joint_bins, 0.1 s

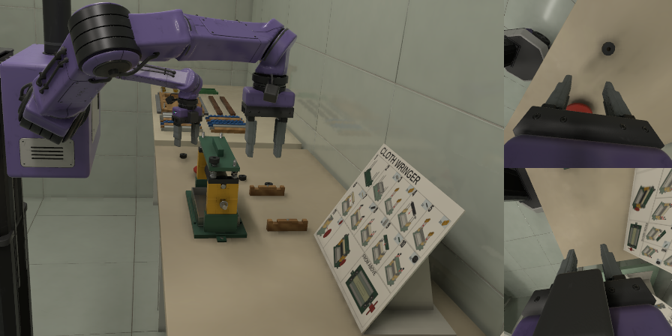R joints 152 51 38 102 -23 -104 -24, 478 -299 302, 0 0 -100, 100 -1 0, 46. L joints 114 98 59 109 -64 -101 -17, 392 492 83, 0 -1 -100, 87 49 -1, 59. Torso joints 756. Base. Camera 236 -1285 605, 21 92 -32, 98 -19 8

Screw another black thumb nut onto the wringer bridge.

128 128 128 128 128 128 128 125 128 127 125 118 127 134 116 160 128 128 128 128
